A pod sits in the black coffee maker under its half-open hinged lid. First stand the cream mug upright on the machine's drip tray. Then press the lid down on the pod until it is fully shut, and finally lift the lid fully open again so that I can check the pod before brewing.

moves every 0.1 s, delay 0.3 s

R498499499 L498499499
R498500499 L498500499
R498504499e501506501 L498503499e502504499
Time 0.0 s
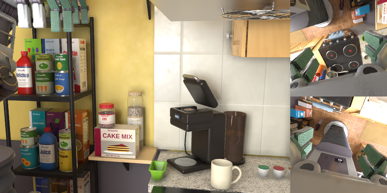C510 R451492406500600500483500401112e401454320 L445481482500600501518499598112e368464532

R499509499e501511501 L498509499e502510499
R499514498e501517501 L498514498e502516499
R498517499e501520500 L499517498e502519499
R498522499e502523500 L499522499e501522500
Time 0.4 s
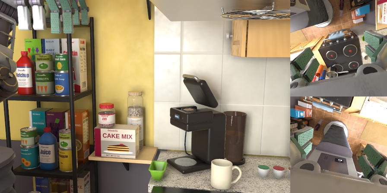C510 R451493406500600500483500401112e401454320 L445483482500600500518500598112e368465532

R498526499e502524499 L498526499e501524502
R498523499e501523500 L498523499e501523501
R498521498e501522500 L498520499e501521500
R498519498e501521500 L498519499e501520500
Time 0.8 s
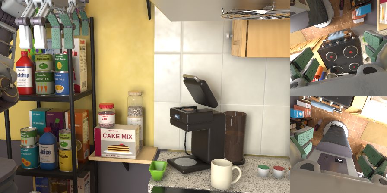C510 R451503406500600500483500401112e402463320 L445492482500600500518500598112e368473532

R498518499e501521501 L498518499e501519499
R499519499e501521501 L498518499e502520499
R499520499e501521501 L498519499e502520500
R498519499e501521501 L499519499e502520500
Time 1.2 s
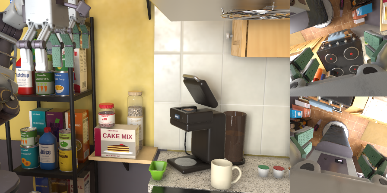C510 R451513406500600500483500401112e402472319 L445502482500600500518500598112e368483533

R498519499e501521500 L499519499e502520499
R498518499e501521501 L498518499e501519499
R498518499e501521501 L498518498e501519499
R498519499e501521501 L498519498e502520500
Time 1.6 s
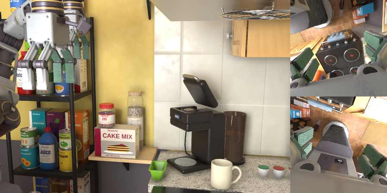C510 R451522406500600500483500401112e402481319 L445511482500600500518500598112e368492533

R499520499e501521500 L498519499e502520500
R499519499e501521500 L499519500e501520500
R499519499e501521500 L499519499e501520500
R498518499e501521501 L498518499e501519499
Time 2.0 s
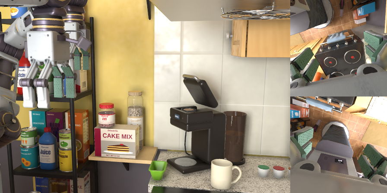C510 R451530406500600500483500401112e402490319 L445520481500600501518500598112e368501533

R498519499e501521500 L498518499e501520499
R498520499e501521500 L498519499e501520500
R499519499e501520500 L499519499e502520500
R499516499e500520501 L499516499e502518499
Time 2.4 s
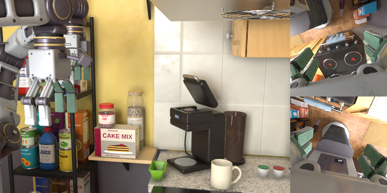C510 R451539406500600500483500401112e402499319 L445529482500600500518500598112e368510533

R499512499e500519502 L499512499e501517497
R498507499e500514502 L498508498e501511497
R498502499
L498499499
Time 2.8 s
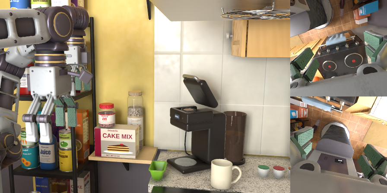C510 R451548406500600500483500401112e402508320 L445537482500600500518500598112e369519533

hold
hold
hold
L502501498498495498500e505505507
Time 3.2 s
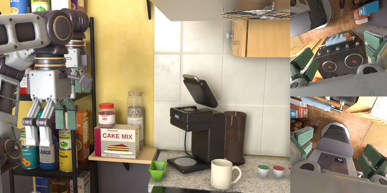C510 R451549406500600500483500401112e401511320 L445538482500600501518500598112e368522532

L505503496495489496500e509511514
L508505496493486495500e512517519
L509505496492485495500e508515516
L510505495491483495500e500511509
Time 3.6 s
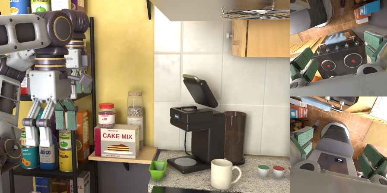C510 R451549406500600500483500401112e402511320 L446539481502600498513501599112e369522533

L510505495492483495500
L510505495492483495500
L511505496491483495500
L512506497491483495500
